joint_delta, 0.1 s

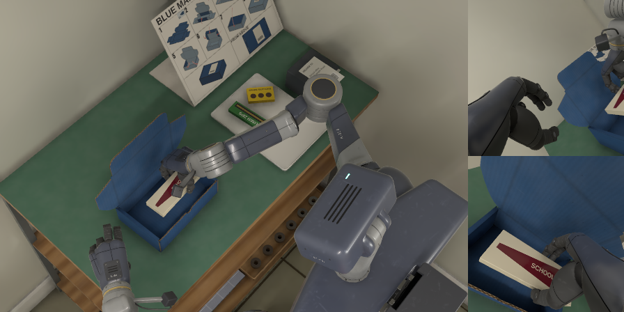R joints 24 94 -94 94 59 -74 74, 542 -42 111, -1 0 -100, 100 3 -1, 53, tips 15 12 124, 24 80 126, 6 80 125, -10 42 56, -22 42 51. L joints 76 38 -53 121 76 -59 -21, 485 212 237, 59 -39 -71, -60 38 -71, 36, tips 15 -22 124, 23 -72 125, 6 -72 125, -10 -40 67, -21 -39 60. Torso joints 500. Base. Camera -93 506 1604, 33 -40 -85, -75 -66 2

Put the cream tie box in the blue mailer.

R445493494457490498514485t501516498i499493500m500492499r500500500l500500500 L499502501501500500503499t500500500i501500500m500501500r500500500l500500500 T499 B500500500
